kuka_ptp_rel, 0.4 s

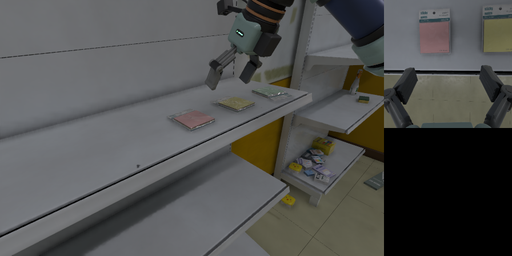R joints -38 -7 139 -12 -107 32, 295 173 1240, 44 9 -89, 3 -100 -9, 96. Torso joints 585. Base. Camera 1 480 1357, 73 -50 -47, -59 -80 -6

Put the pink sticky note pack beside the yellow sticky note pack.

END
